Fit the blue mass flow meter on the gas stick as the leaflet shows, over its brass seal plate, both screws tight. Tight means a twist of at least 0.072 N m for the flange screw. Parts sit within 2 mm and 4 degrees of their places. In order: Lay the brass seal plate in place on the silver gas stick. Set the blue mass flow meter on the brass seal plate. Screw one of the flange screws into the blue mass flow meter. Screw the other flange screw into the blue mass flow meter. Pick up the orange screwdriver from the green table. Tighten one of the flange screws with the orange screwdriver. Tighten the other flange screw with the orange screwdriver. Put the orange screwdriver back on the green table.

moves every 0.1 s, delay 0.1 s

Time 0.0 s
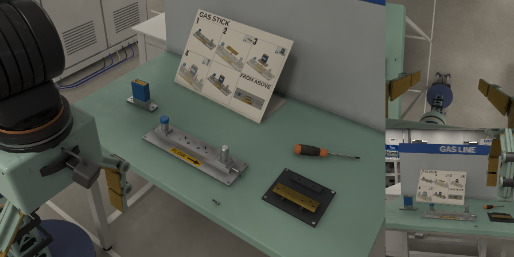C540 R452627334500600500438500421176e390466399

hold
B500500503
B500500511
B500500522
B500500533
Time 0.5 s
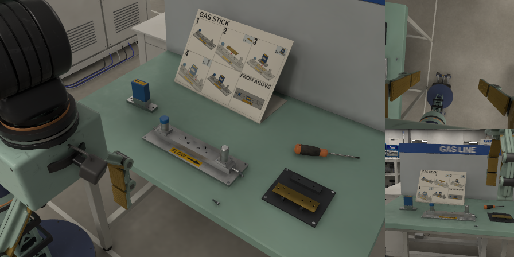C540 R455627337500600500440500420176e391466400

B500500543
B500500551
B500500559
B500500566
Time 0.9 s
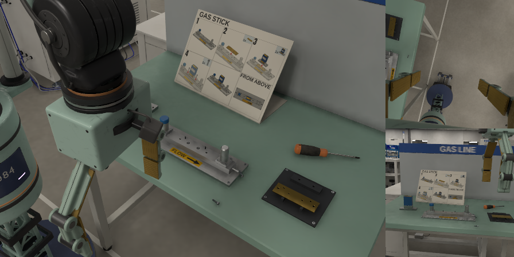C540 R470627355500600500451500413176e398466408

B500500572
B500500576
B500500578
B500500579
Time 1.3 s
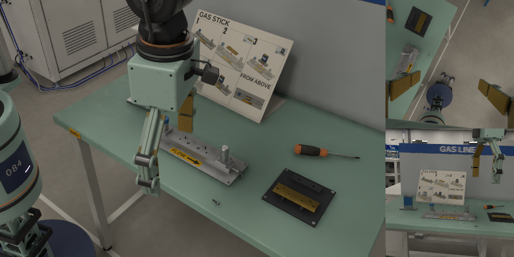C540 R491627392499600499475499403176e409466427

B500500579
B500500576
B500500572
B500500567
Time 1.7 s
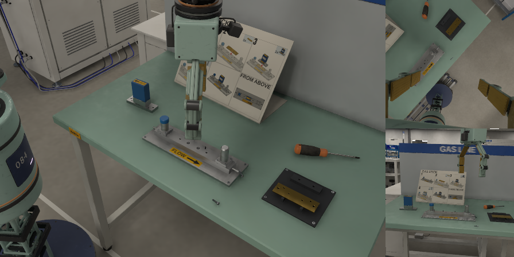C540 R502627430499600499497499400176e414466445

B500500560
B500500552
B500500544
B500500534
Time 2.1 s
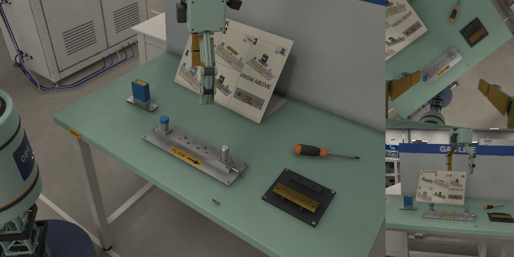C540 R504627458500600499514499401176e415466459

B500500523
B500500512
hold
hold
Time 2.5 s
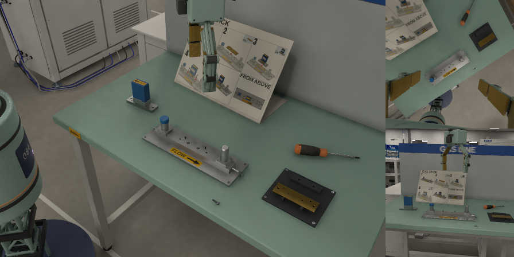C540 R504627466500600499518499402176e414466462

hold
hold
hold
hold
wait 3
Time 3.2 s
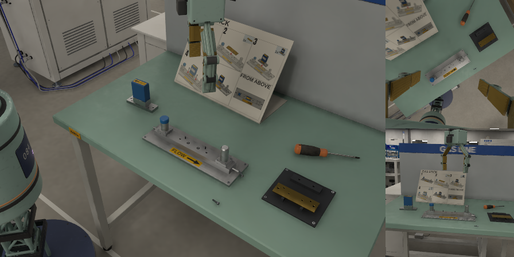C540 R504627465500600500518500402176e414466462

hold
R506505495500502500460
R514511490500505500460
R525519483500509500460
R532525478500511500460
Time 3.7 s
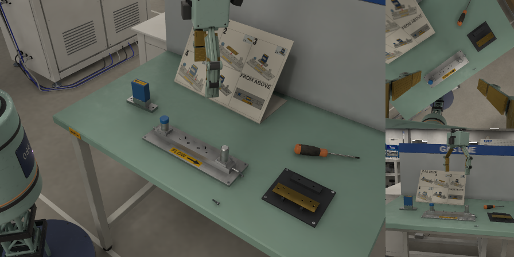C540 R510631461500600500511500401160e421470460

R539530473500514499460
R542534469499516499460
R543534468499516499460
R544535468499515498460
